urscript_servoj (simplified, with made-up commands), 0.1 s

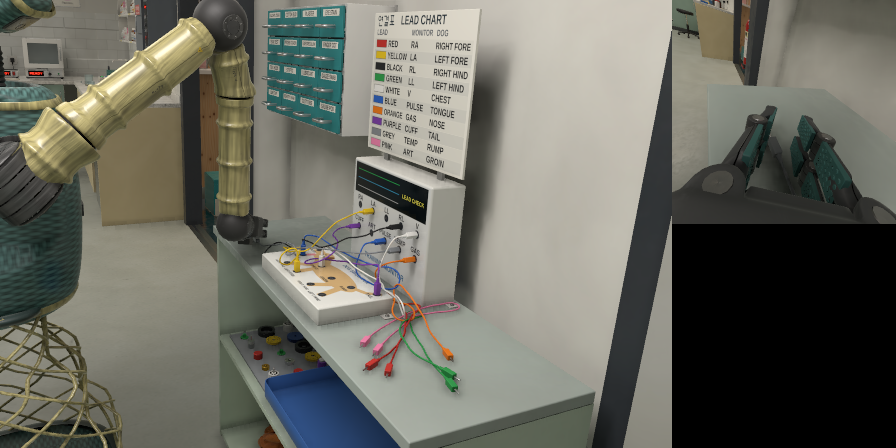R joints 131 -4 13 128 139 -64 -4, 668 67 805, 56 76 -32, 81 -59 1, 31. Torso joints 495. Base. Camera 55 -1498 1328, 47 84 -29, 88 -48 4
servoj([2.2830, -0.0644, 0.2219, 2.2274, 2.4177, -1.1106, -0.0645])
rq_move(185)
set_torso([0.495])
set_base([0.000, 0.000, 0.0000])

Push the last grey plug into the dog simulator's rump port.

servoj([2.2720, -0.0654, 0.2207, 2.2243, 2.4197, -1.1164, -0.0712])
set_base([0.000, 0.000, 0.0001])
